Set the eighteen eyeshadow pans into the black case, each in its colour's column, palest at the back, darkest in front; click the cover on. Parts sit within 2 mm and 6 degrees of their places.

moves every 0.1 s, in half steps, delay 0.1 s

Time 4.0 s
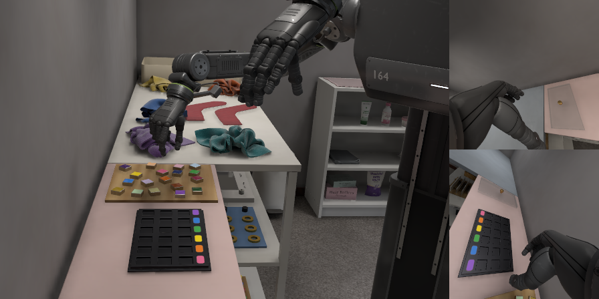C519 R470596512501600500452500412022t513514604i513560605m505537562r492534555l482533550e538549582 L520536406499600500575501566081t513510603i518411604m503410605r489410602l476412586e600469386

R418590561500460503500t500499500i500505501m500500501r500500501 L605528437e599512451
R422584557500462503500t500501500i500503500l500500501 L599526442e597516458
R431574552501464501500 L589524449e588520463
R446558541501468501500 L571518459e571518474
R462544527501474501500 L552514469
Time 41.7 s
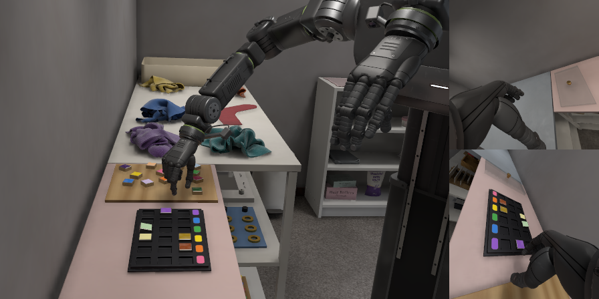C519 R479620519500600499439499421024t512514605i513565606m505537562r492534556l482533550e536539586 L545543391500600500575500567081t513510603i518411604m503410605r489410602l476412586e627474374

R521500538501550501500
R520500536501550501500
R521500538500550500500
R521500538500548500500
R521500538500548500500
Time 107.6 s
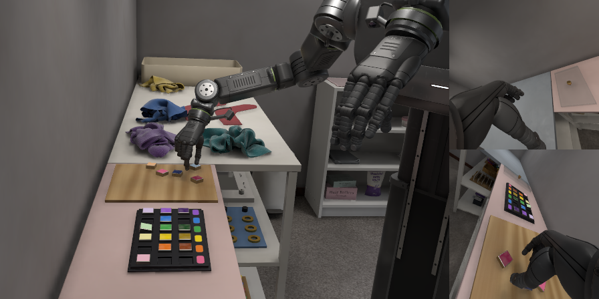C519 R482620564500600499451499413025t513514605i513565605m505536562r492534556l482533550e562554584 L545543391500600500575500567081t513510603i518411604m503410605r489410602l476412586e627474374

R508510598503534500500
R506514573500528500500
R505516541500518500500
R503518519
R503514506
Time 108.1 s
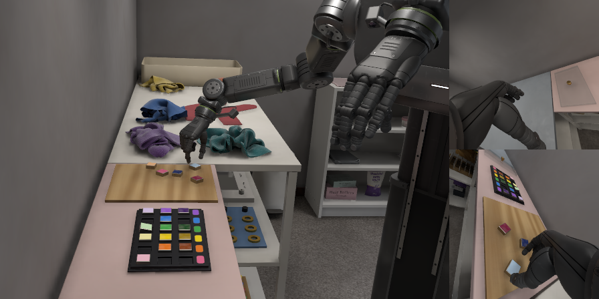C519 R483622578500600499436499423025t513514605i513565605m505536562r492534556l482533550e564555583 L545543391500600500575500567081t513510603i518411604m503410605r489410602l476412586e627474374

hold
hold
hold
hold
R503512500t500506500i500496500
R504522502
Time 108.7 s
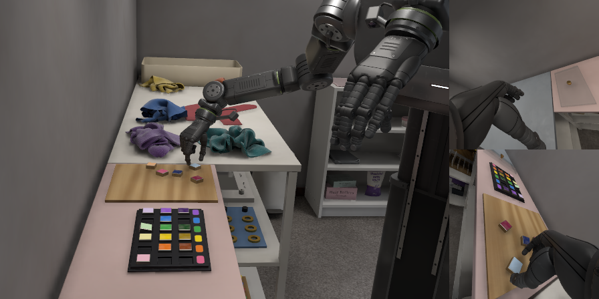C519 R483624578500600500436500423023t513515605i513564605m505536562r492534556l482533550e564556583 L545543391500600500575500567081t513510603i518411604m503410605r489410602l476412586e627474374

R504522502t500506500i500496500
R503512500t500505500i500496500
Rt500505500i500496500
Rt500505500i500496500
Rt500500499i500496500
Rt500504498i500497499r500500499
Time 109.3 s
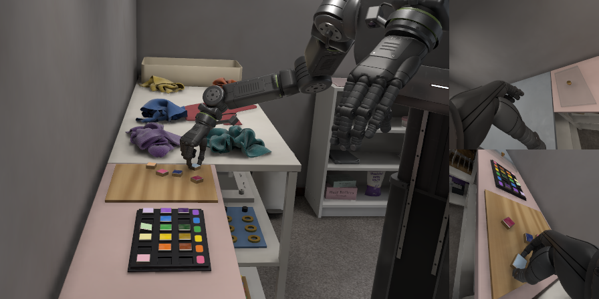C519 R483627578500600500436500423013t513522605i513558605m505536562r492534556l482533550e563557582 L545543391500600500575500567081t513510603i518411604m503410605r489410602l476412586e627474374

Rt501509497i501493498m500500498r500500498l501500498
R503496500t501510498i501493498m500500497r500500497
R503484500
R502472496i501492498m500500497r500500498l501500498
R497470481500494500500r500500498
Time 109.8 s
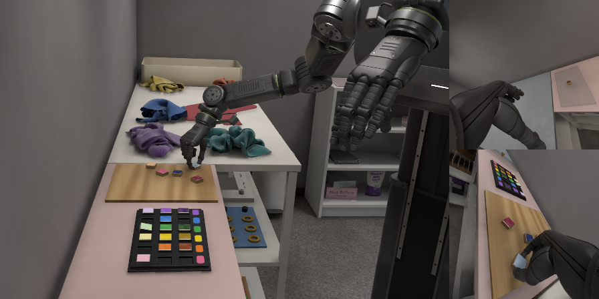C519 R483626578500600500436500423011t513523604i513558605m505536559r492533553l482533548e564556582 L545543391500600500575500567081t513510603i518411604m503410605r489410602l476412586e627474374

R492476461500486500500m500500497r500500498l500500498
R483484431500478500500
R478490404500472500500m500500497r500500498l500500498e469498501
R472494380500468500500e455500498
R469496368500466500500
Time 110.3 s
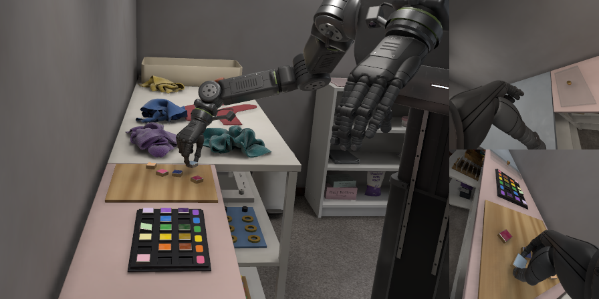C519 R480623566500600500446500416011t513523604i513557605m505536555r492533550l482533545e559555583 L545543391500600500575500567081t513510603i518411604m503410605r489410602l476412586e627474374

R468496361499464501500m500501498r500501498l500501499
R467496360499464501500
R468496358499464501500
R467496357499464501500
R467496357499464501500
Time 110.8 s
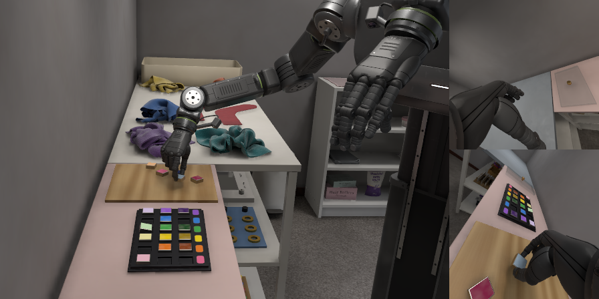C519 R474623538500600500468500405012t513523604i513557605m505537553r492534548l482534544e545558579 L545543391500600500575500567081t513510603i518411604m503410605r489410602l476412586e627474374

R466496358500464500500r500501499l500501499
R467496360500466500500
R466496361499466501500
R468496367499466501500
R470496378499468501500t501508498r499501499
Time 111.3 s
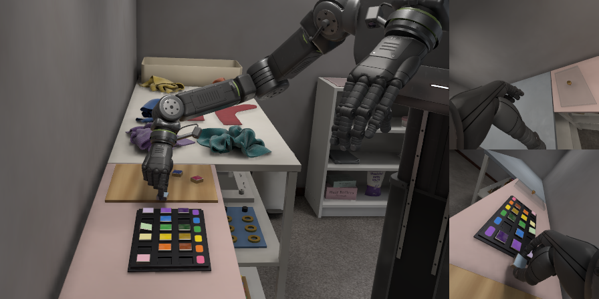C519 R467623508500600501493501400012t513523604i513557605m505537553r492535547l482535543e526562565 L545543391500600500575500567081t513510603i518411604m503410605r489410602l476412586e627474374

R478494401499472501500
R485496427499476501500
R492506459499484501500
R498518480
R502520493
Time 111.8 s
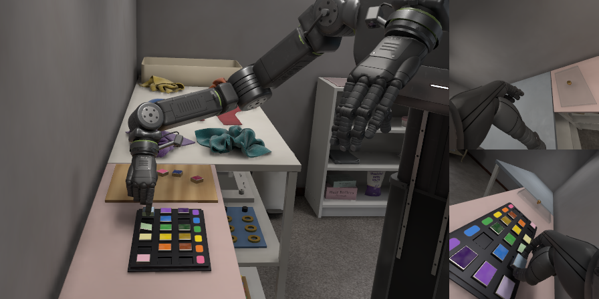C519 R462623492500600500510500400012t513523604i513557605m505537553r491536547l482535543e518565555 L545543391500600500575500567081t513510603i518411604m503410605r489410602l476412586e627474374

R501516499
hold
hold
hold
hold
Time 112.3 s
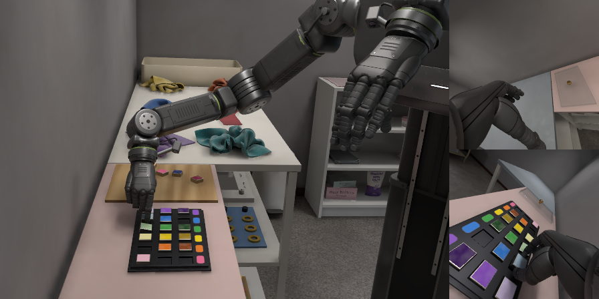C519 R462626491500600500511500401012t513523604i513557605m505537553r491536547l482535543e518566552 L545543391500600500575500567081t513510603i518411604m503410605r489410602l476412586e627474374

R503500503
R501500504
R500500506
R501498504
hold
hold
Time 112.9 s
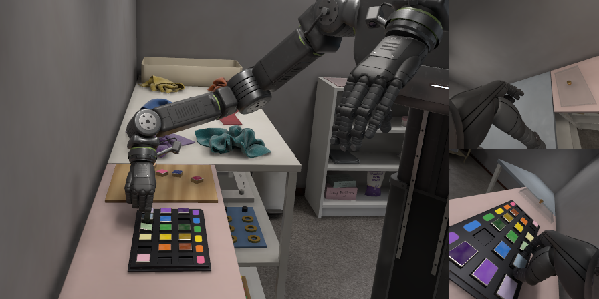C519 R462626492500600500511500401012t513523604i513557605m505537553r491536547l482535543e518566553 L545543391500600500575500567081t513510603i518411604m503410605r489410602l476412586e627474374

hold
R503502500t500504499i500496499
R503504500t501500500i500499500
R503504500t500499500i500501500
R500500500t500498500i500502500
R503488500t500498500i500502500
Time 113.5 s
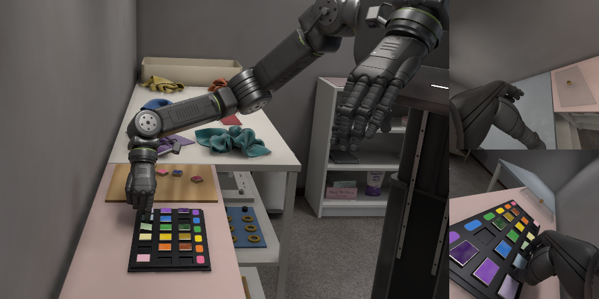C519 R462627492500600500511500401014t513522604i513559605m505537553r491536547l482535543e518566552 L545543391500600500575500567081t513510603i518411604m503410605r489410602l476412586e627474374

R501476501500502500500t500497500i500503500
R501466510500510500500t500494500i500505500m500499504r500500502l500499503
R499466523500520500500t500494500i500503500m500499506r500499503
R497472541500530500500i500502500m500499506r500498506l501498505
R495480556500538500500m500500505r500499503
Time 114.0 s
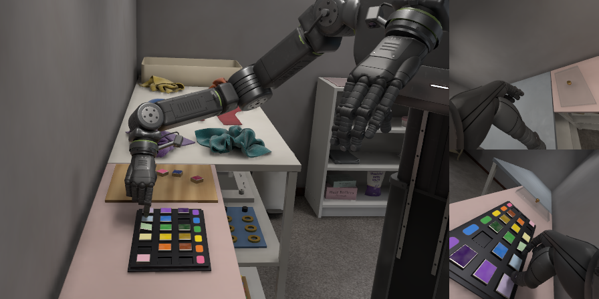C519 R462622495500600500502500400023t513515604i513564605m505536558r491534550l482534546e520564557 L545543391500600500575500566081t513510603i518411604m503410605r489410602l476412586e627474374

R495486569500542500500m500500504l500500502
R494492576500546500500r500500502l500500501
R493494579500546500500r500500503l500500501
R493496582500548500500r500500502
R493498582500548500500r500500502l501500501
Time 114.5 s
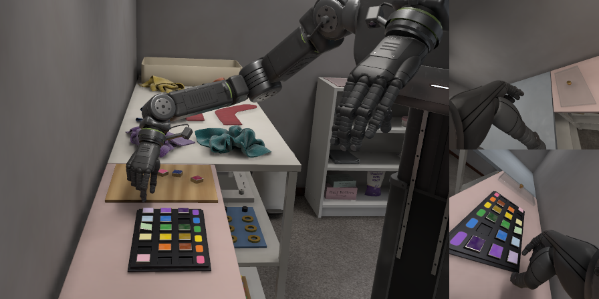C519 R460620510500600500470500405023t513514604i513564605m505536562r491534554l482533549e528561568 L545543391500600500575500567081t513510603i518411604m503410605r489410602l476412586e627474374

R492498583500548500500
R493498582501548501500l500500501
R493498582501548501500l500500501
R493498582501548501500
R493498582500548500500
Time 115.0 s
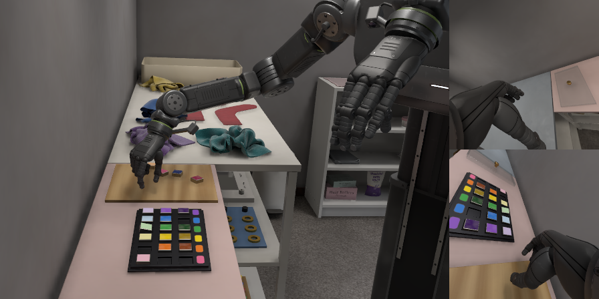C519 R458620527500600499439499420023t513514604i513564605m505536562r491534555l482533550e537559574 L545543391500600500575500567081t513510603i518411604m503410605r489410602l476412586e627474374

R493500582501548499500
R493500582501548499500
R493500582501548501500
R493498582501548501500
R493498582501548501500
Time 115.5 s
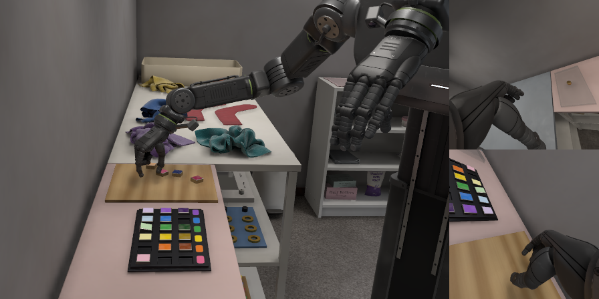C519 R456620544500600499416500446023t513514604i513564605m505536562r491534555l482533550e544560577 L545543391500600500575500567081t513510603i518411604m503410605r489410602l476412586e627474374

R493498582501548501500
R493500582503548500500
R493502582501548499500
R492502580501548499500
R492502580500548500500
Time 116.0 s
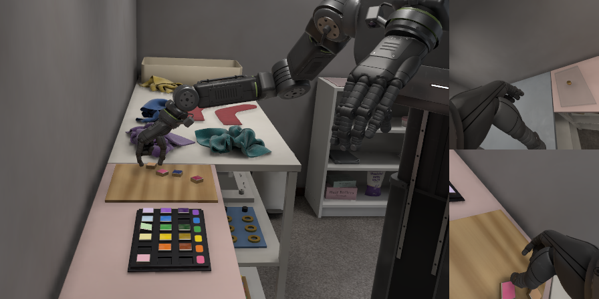C519 R453620561500600500403500477023t513514604i513564605m505536562r491534555l482533550e548561577 L545543391500600500575500567081t513510603i518411604m503410605r489410602l476412586e627474374

R494502576501546501500
R495504569501544501500
R496508555501540501500
R498512540501534499500
R499516523
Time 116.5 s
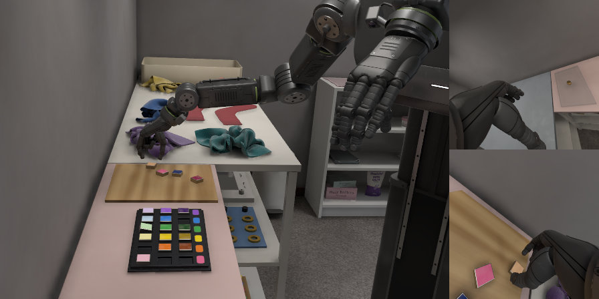C519 R452622575500600499400500507023t513514604i513564605m505536562r491534555l482533550e549564575 L545543391500600500575500567081t513510603i518411604m503410605r489410602l476412586e627474374

R499516511
R501512504501504501500
R503506500
hold
hold
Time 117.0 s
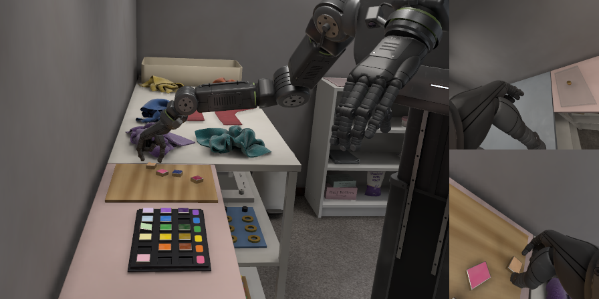C519 R452624576500600500401500512023t513514604i513564605m505536562r491534555l482533550e548566573 L545543391500600500575500567081t513510603i518411604m503410605r489410602l476412586e627474374

R501498499
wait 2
R503512500t500503500i500498500
R503522500t500505500i500496500
R503522500
Rt500504500i500496500
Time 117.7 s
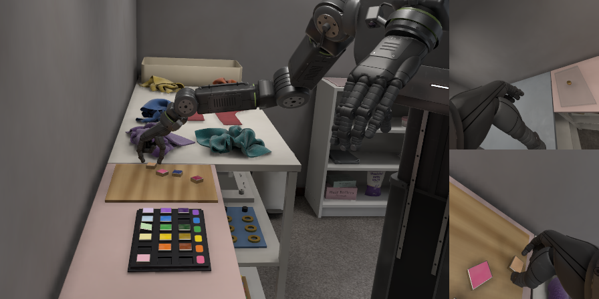C519 R451626576500600500401500512020t513517604i513562605m505536562r491534555l482533550e548566573 L545543391500600500575500567081t513510603i518411604m503410605r489410602l476412586e627474374

Rt500504500i500496500
Ri499496500
Rt499504500i499496500
R503496500t499500500i500499500
R503484500t500504499i501496499m500500499r500500499l500500499
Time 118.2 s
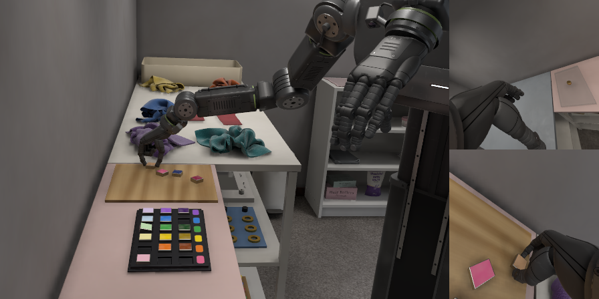C519 R451627576500600500401500512013t513521605i512558605m505536562r491534555l482533550e548567572 L545543391500600500575500567081t513510603i518411604m503410605r489410602l476412586e627474374

R503472497t501508498i502492498m500500497r500500497l501500498
R503468486500492500500t501509498i501492498
R506474468500482500500t501509498i501491498m500500497l501500498
R508484444500470500500m500500497r500500498l501500498
R511490423500462500500r500500498
